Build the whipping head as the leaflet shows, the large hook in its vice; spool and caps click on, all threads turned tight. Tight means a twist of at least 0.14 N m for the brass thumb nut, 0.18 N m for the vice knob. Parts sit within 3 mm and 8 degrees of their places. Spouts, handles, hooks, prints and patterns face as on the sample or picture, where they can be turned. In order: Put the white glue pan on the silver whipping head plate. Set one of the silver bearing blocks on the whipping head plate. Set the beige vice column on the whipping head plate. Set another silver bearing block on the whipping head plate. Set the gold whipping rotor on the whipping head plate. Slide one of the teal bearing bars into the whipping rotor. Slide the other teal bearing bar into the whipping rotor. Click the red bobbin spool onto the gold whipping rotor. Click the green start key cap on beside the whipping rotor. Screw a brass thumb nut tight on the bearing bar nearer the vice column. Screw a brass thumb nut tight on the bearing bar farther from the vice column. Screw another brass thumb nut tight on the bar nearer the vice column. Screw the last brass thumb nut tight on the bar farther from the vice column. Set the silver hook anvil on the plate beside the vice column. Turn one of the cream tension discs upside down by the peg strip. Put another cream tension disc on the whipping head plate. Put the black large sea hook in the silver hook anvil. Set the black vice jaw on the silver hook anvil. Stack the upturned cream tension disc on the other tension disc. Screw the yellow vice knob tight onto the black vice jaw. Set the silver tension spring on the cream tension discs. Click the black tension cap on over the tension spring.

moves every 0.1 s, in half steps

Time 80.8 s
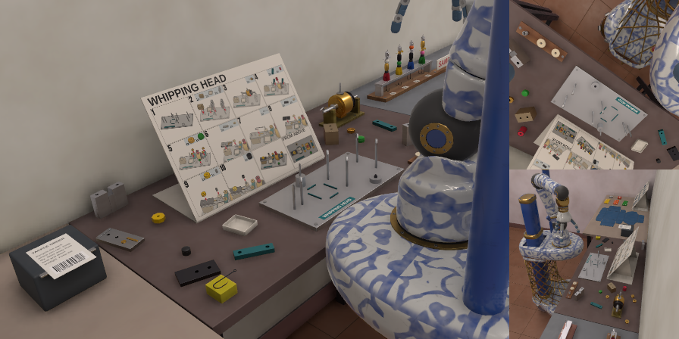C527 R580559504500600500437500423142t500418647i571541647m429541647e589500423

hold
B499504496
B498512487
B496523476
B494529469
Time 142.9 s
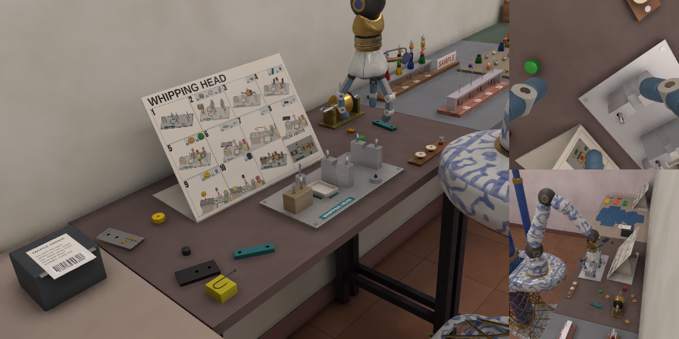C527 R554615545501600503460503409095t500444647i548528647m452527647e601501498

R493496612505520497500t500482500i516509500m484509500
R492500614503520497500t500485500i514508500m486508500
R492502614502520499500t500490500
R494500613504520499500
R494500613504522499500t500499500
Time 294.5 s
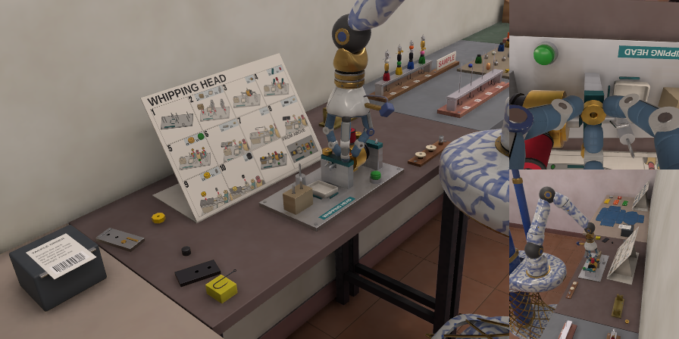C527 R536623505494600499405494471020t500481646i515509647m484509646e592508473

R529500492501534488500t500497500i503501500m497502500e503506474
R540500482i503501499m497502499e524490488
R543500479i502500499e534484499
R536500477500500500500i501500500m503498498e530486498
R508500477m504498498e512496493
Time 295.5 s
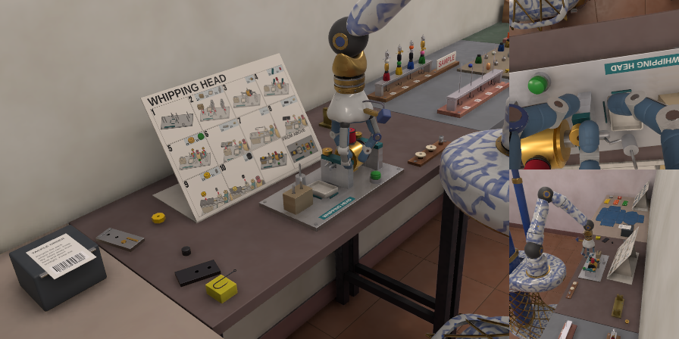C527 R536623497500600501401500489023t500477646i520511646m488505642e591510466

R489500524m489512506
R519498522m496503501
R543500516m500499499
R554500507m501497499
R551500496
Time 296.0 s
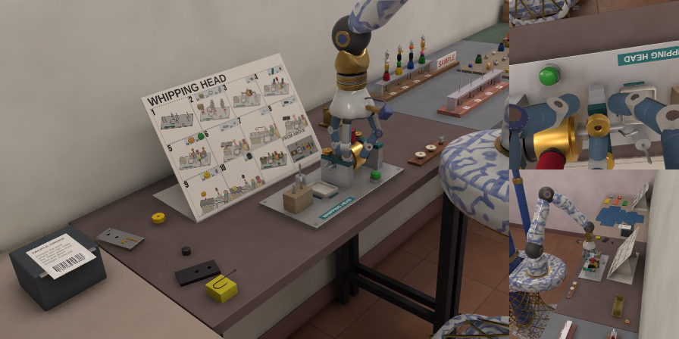C527 R540623502499600500401499489036t500477646i520511646m475519648e593508470

R540502482m506491498e528488497
R508502477m508493497e510500486
R481500478i500501500m503498499e490510483
R456500486m500501500e471518484
R444500492e463524485
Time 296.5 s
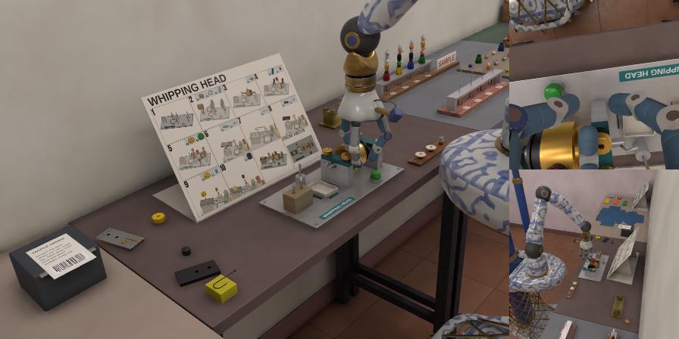C527 R543623498500600500401500489028t500477646i520511646m481505645e595508467

R445502505m497510503e460524493
R458502515m492514506e468518501
R491500524m489511505e487504509
R521498522m497502501
R543498516m500499500
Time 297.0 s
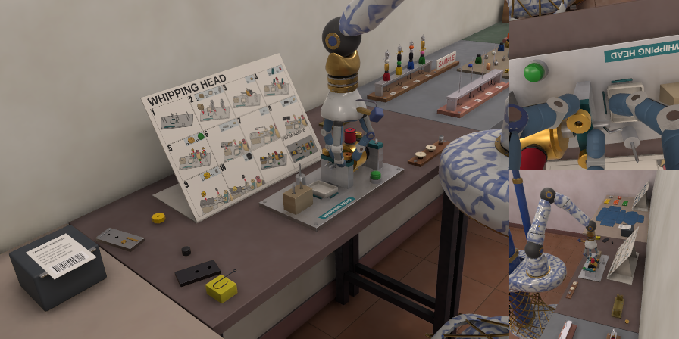C527 R535623501500600500401500489032t500477646i520512646m478515647e590510468

R554500507m501497499
R552502494m502495499
R540502482m506492498
R508500477m508494497
R481500480m503498499
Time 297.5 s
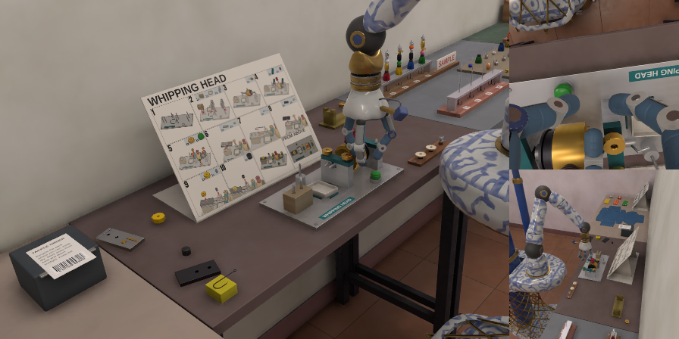C527 R545624500500600500401500489031t500477646i520512646m479512647e597506470

R456502486m500501500
R444502492e462528481
R445502503m497511503e460526487
R458502515m492516506e467520499
R489500524m488513506e485504508
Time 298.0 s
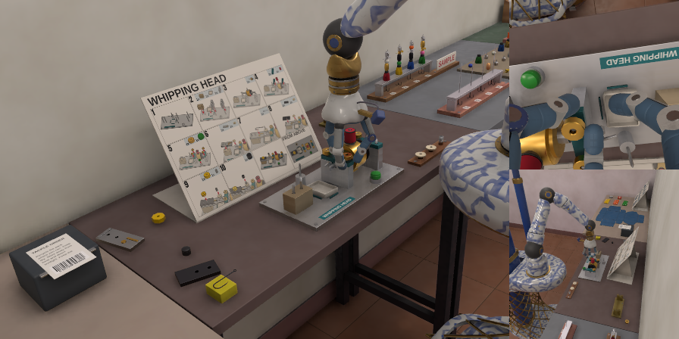C527 R534624499500600501401501489029t500477646i520512646m482511646e589511466

R519498522m496503502e506492514
R543498516m500498500e525480515
R554500507e535476514
R551500496m502494498e535480508
R540502482m506492497
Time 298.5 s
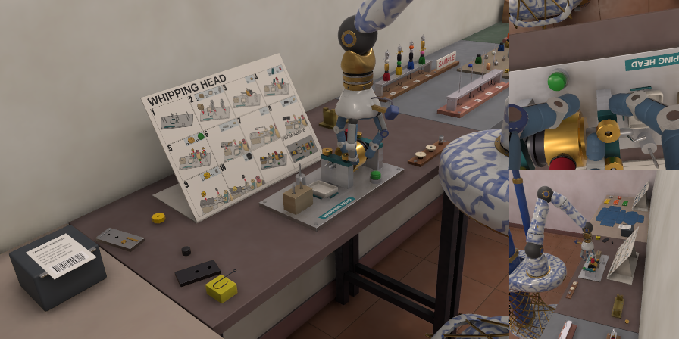C527 R543624502499600500401499489035t500477646i520512646m474515648e595507470

R510502478m508494497
R481500478m503499499
R456500486m500501500
R444500492m499504501
R445502505m496507503
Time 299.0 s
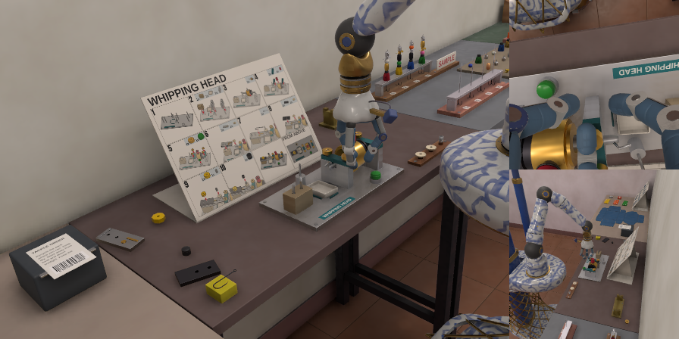C527 R539623497500600500401500490024t500477646i520512646m486501641e593509467

R458502515m491512506
R490504522m488514508
R518500524m493508504
R543498516m500501500e524484511
R554498507m502498499e533480507
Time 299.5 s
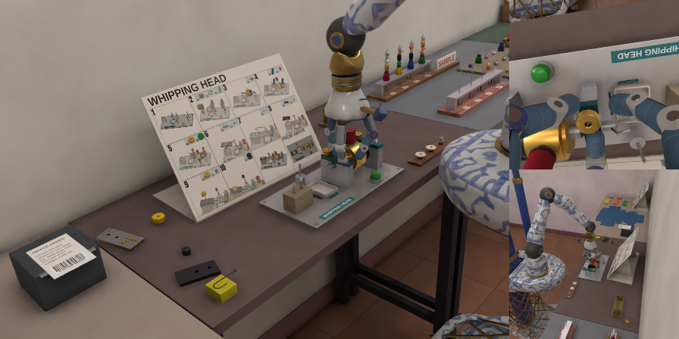C527 R538624502500600500401500489034t500477646i520512646m477516648e591509469

R550500493m503496498
R540502484m507492497
R510502478m509493497
R481502478m504498499
R456500486m500500501
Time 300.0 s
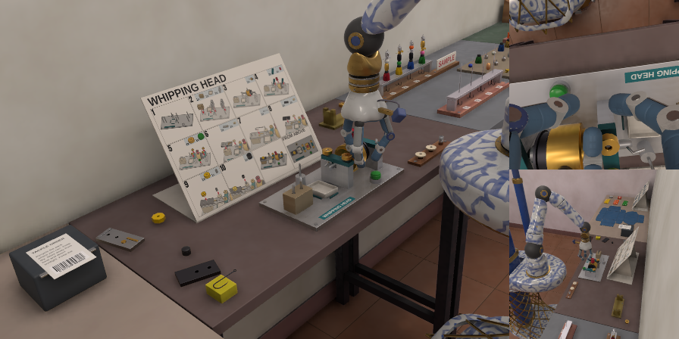C527 R543624499500600500401500489029t500477646i520512646m480507645e596507468

R444500492
R445500505m496511503
R458502517m491515505
R488500534498498501500m488512505
R513498541499494502500m496503501e497496518
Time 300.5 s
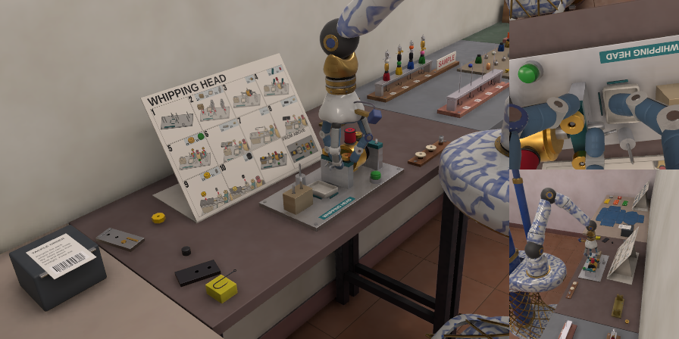C527 R534624501500600500401500489031t500477646i520512646m479514647e589511468

R518502530m500499500
R507506512500498500500m502497499
hold
hold
hold
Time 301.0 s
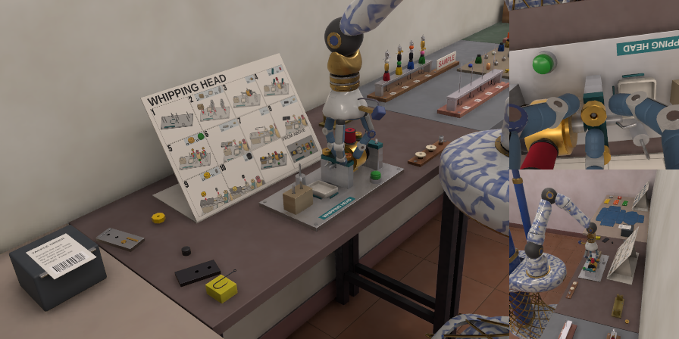C527 R536624505500600500401500487031t500477646i520512646m479513646e588511469

R508498500500502500500m500499500
R517494499500506500500
R532494490
R543498481
R544500477
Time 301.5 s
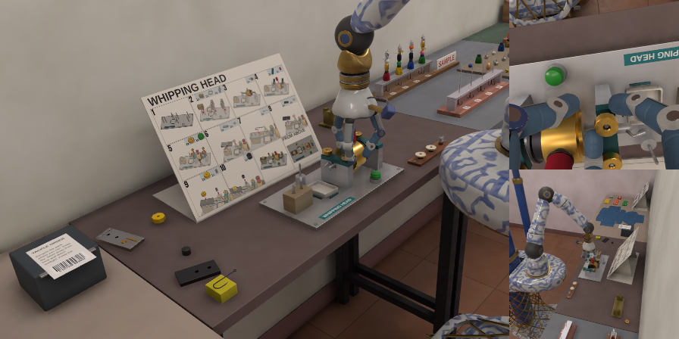C527 R542624503499600500401499490032t500477646i520512646m477512647e594508470

R532500476m503499500
R505502476m502500500
R477502479
R454500487e467524476
R439500495
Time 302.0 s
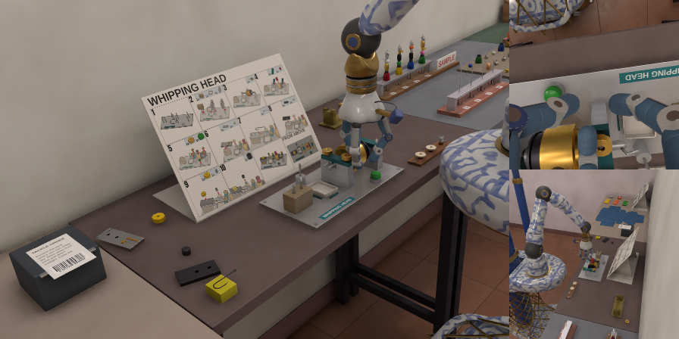C527 R543624498500600500401500490029t500477646i520512646m480504645e595508467

R440500508m498511503
R457502521m492514505
R492500527m490510504
R521498521m497502501
R546498513m500499500
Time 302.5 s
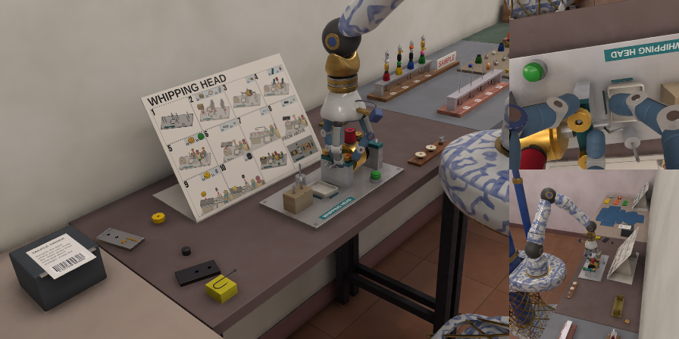C527 R535624501500600500401500490032t500477646i520512646m478515647e589511468

R559500504
R557500491m503495499
R541502480m507492497
R507502475m507495498
R477500479m502499499e488514478
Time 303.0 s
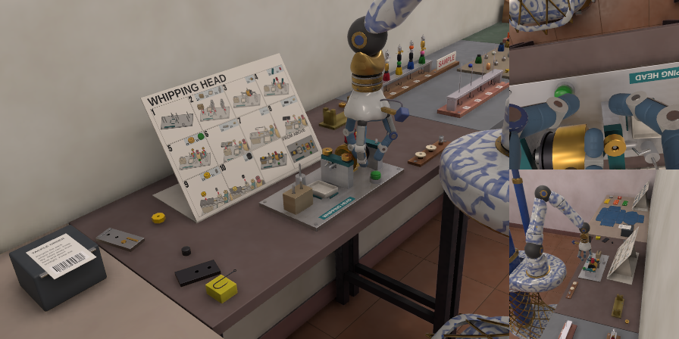C527 R545624499499600500401499489030t500477646i520512646m480511646e597506470

R452500486
R441500496m499503501
R443500511m496507503
R459502521m490511506
R492500535m489509505
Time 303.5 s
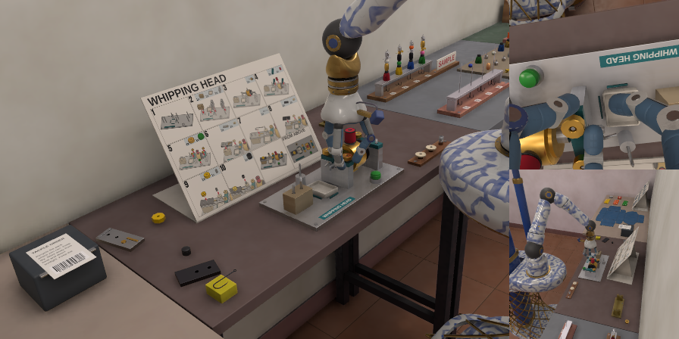C527 R533624499500600500401500490029t500477646i520512646m481510646e589511466

R516496538m497503501
R519498528m501499499
R507502510500494500500
R502502501500464500500
R500500500500432500500t500502500i499499500m502498500e503492518
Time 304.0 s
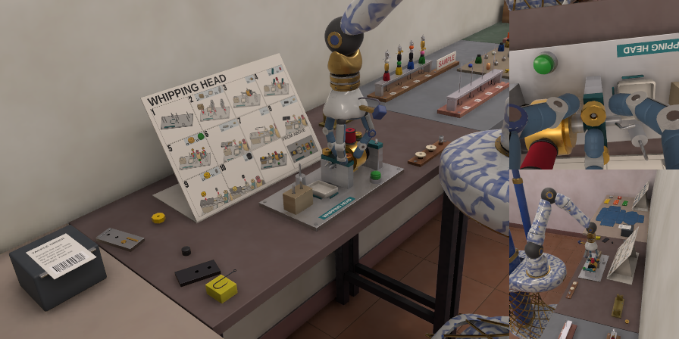C527 R536624504500600500402500480031t500477646i520512646m479512646e589510471

R501500502500414500500t500504499i495497498m505497498
R498502499500416500500t500501500i499499500m501499500
R500502500500450500500t500504500i497498500m504498500
Rt500503501
R500500500500502500500t500504501i497498501
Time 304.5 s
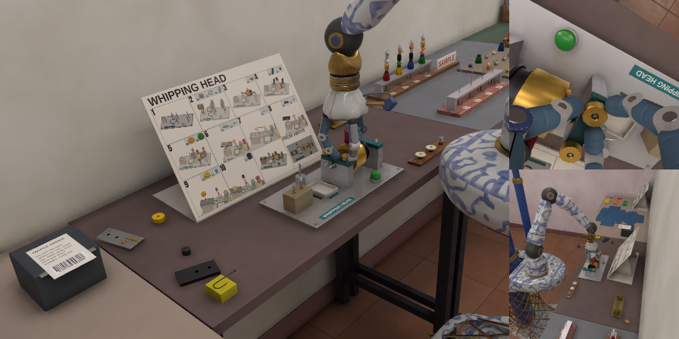C527 R536624505500600500426500433022t500481646i517510646m483510646e590508475

R500498500t500504500i496498500m504498500
Rt500499500i501500500
R500500500t500499499m504498500
Rt500506498i494496497m504498498
Rt500512496i486492494m510494494
